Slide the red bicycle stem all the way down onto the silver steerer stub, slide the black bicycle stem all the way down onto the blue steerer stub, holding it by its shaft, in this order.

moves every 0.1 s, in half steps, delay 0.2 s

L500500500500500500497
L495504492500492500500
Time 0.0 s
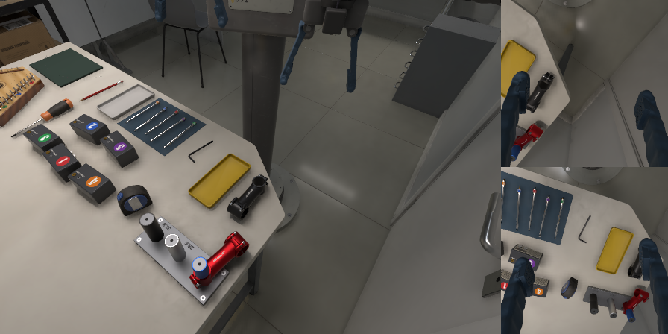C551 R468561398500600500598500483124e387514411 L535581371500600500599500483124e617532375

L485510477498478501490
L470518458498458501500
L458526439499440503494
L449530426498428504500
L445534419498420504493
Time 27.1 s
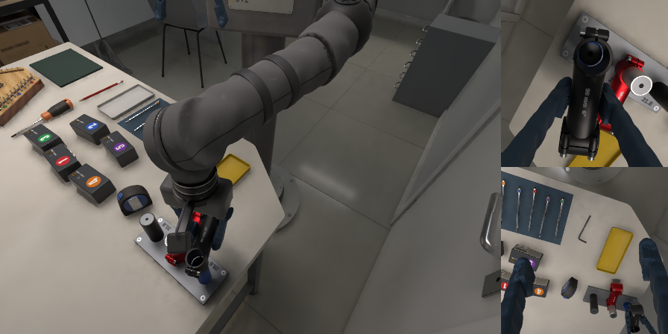C551 R468561398500600500598500483124e387514411 L481621300498600492403500525027e541549364

hold
hold
L500500500
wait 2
L503500501500506500500
L506504498500516500500
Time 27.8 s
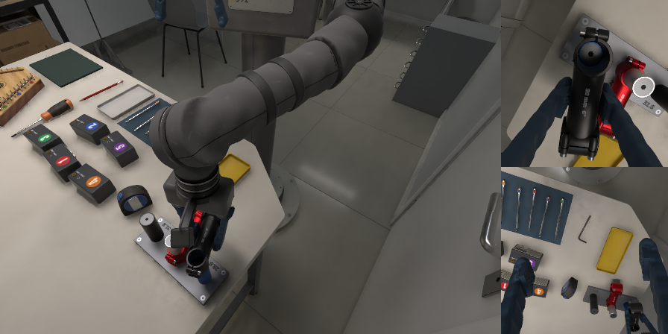C551 R468561398500600500598500483124e387514411 L480623300498599490403500525027e543550363

L509506499503524501500
L511508498503528501500
L511508498503528498500
L509510496503530498500
L509510496503530498500
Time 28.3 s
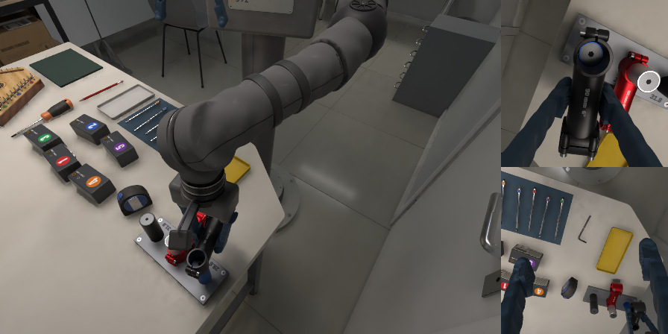C551 R468561398500600500598500483124e387514411 L482624300496600491408500540027e545550363

L509510496503530498500
L510510493502530499500
L510510493502530499500
L510510493502530499500
L508510495502526499500
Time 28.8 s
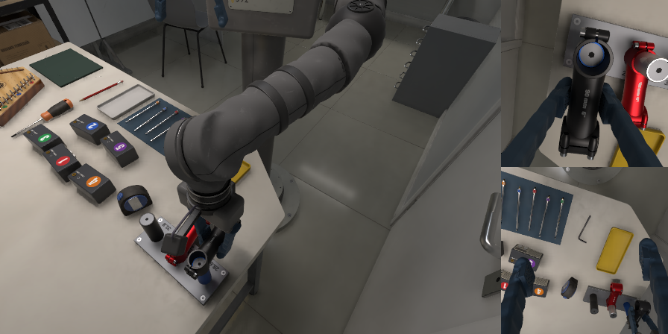C551 R468561398500600500598500483124e387514411 L484626299495600494419500559027e544551363

L505512497502518499500
L502514499
L500514500
L500514500
L500514500502502499500
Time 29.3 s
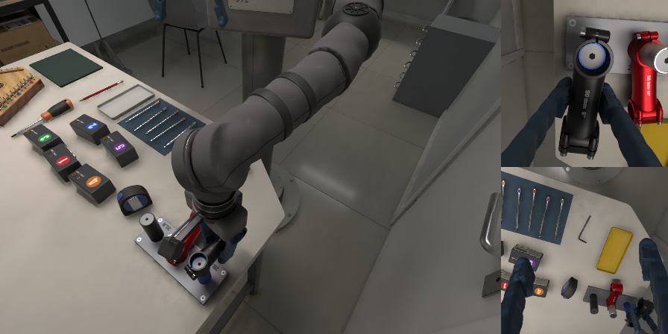C551 R468561398500600500598500483124e387514411 L485628298495600495427500568026e543552364

L500514500
L500514500
L498514501
L498514501
L498514501
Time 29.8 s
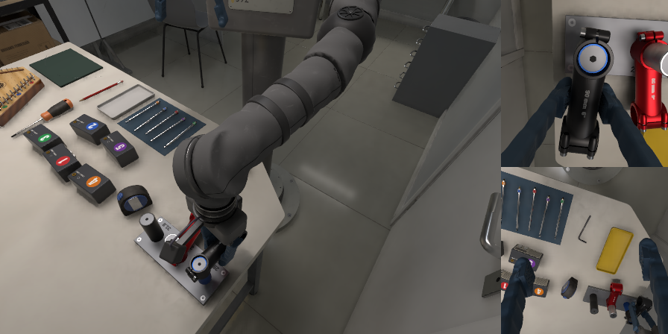C551 R468561398500600500598500483124e387514411 L486631298495600496427500569026e541554364

L498514501
L500514500
L500514500
L500514500
L498514501
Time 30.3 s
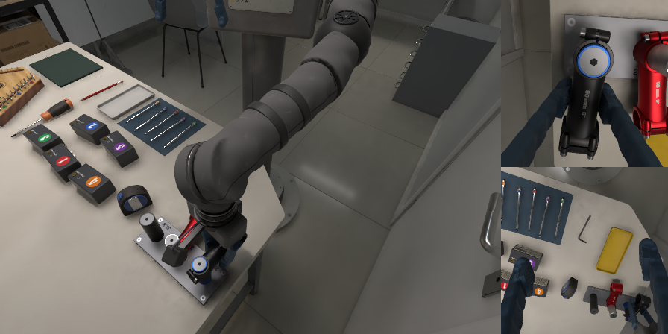C551 R468561398500600500598500483124e387514411 L486634298496600496427500569026e540556365

L498514501
L498514501
L498514501
L498514501
L500514500
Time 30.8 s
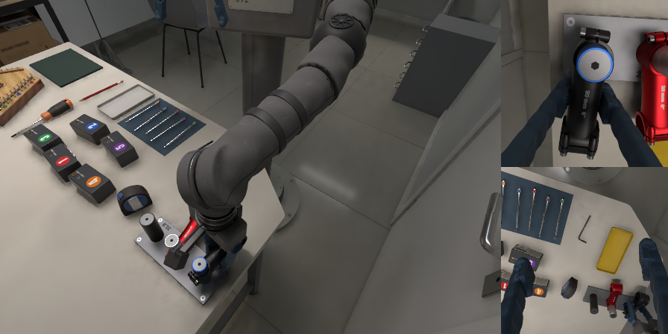C551 R468561398500600500598500483124e387514411 L486637298496600496427500568026e539558366

L498514501
L498514501
L498514501
L498514501
L498514501
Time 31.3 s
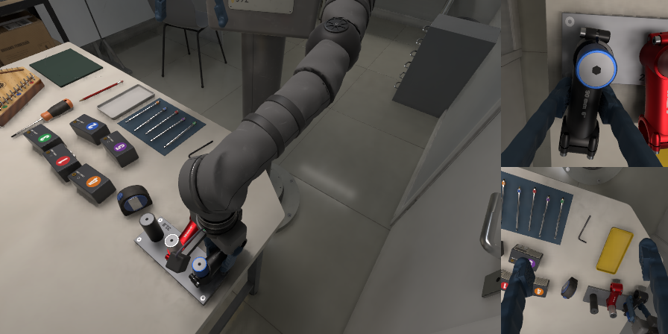C551 R468561398500600500598500483124e387514411 L486640298496600496427500569026e538559366

L498514501
hold
hold
hold
L500502500500500500524
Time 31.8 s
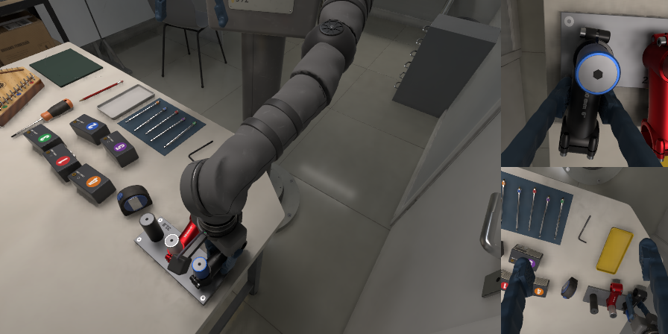C551 R468561398500600500598500483124e387514411 L486642298496600496427500568026e536560367

L500498500
L500496500
L500492500500500500525
L500474500
L500450500502500499503
L500418500
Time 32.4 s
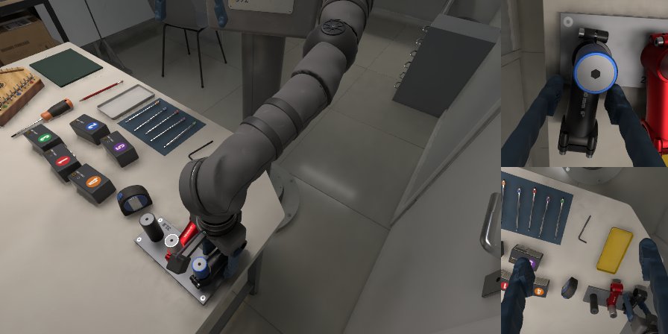C551 R468561398500600500598500483124e387514411 L485641298496600496427500568051e537560366

L502390499
L503372501500500500500
L501366502
L501378502
L501398502e503448498
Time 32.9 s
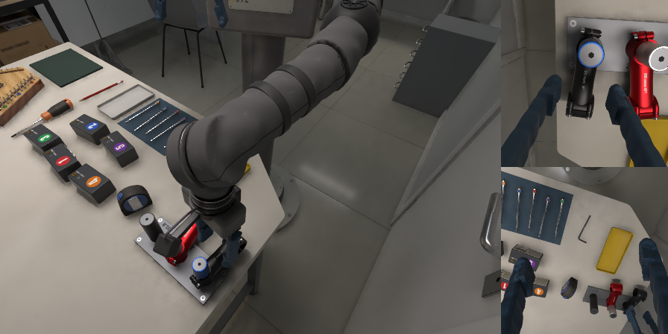C551 R468561398500600500598500483124e387514411 L485619298496600495427500568055e543547363

L501436502
L501468502
hold
hold
hold
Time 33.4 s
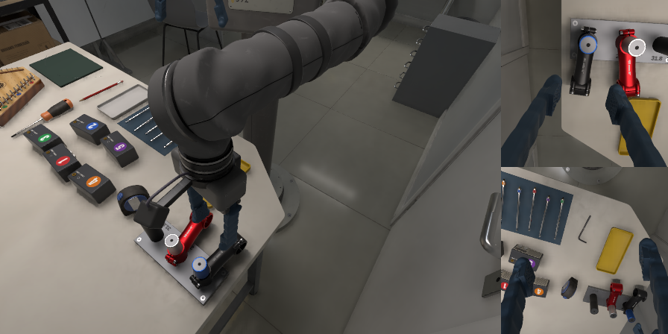C551 R468561398500600500598500483124e387514411 L485605298496600496427500568055e544540363

hold
hold
hold
hold
hold
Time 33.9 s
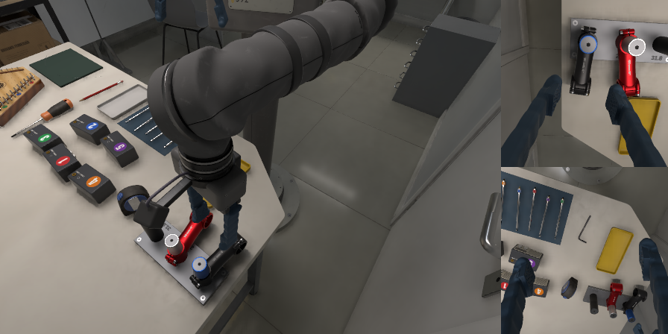C551 R468561398500600500598500483124e387514411 L485605298496600496427500568055e544540363

hold
hold
hold
hold
hold
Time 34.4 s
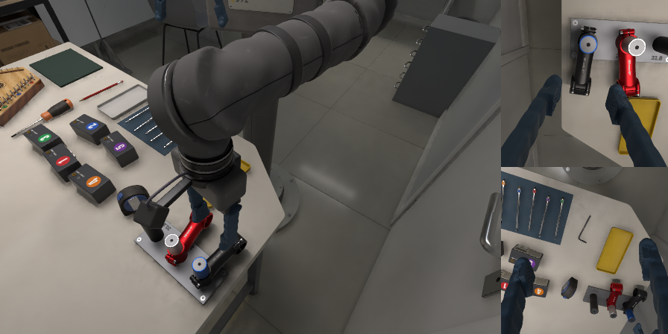C551 R468561398500600500598500483124e387514411 L485605298496600496427500568055e544540363

done
